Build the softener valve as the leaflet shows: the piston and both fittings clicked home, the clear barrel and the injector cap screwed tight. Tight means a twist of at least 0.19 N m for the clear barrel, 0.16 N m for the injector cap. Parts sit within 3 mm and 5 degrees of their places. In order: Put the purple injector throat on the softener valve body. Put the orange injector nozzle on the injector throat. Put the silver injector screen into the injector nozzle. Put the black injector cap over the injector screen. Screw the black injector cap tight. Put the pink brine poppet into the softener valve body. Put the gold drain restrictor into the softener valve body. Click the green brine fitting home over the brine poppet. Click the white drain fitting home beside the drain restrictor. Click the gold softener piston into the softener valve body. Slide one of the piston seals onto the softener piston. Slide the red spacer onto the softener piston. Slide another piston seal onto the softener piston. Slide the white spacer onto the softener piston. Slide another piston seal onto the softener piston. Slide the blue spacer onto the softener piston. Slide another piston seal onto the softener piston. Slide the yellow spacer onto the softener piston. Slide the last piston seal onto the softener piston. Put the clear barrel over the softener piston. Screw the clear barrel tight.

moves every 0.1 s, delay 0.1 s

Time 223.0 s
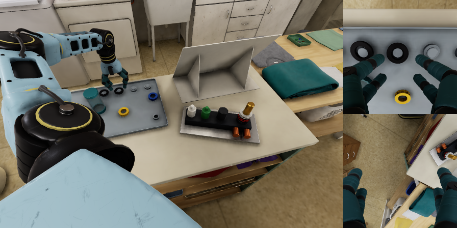C552 R618527281500600500431500572112t519434631i519566631m481566631r481434631e582503220 L434633398501600499597500524046t518531631i519469631m481469631r481531631e418552327 E546552

hold
hold
hold
hold
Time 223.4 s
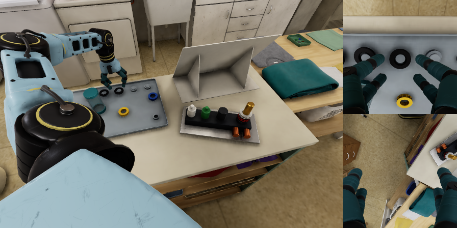C552 R618527281500600500431500572112t519434631i519566631m481566631r481434631e582503221 L433633399500600500597500524046t518531631i519469631m481469631r481531631e419552328 E546552

hold
hold
L501498498
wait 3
L501511498
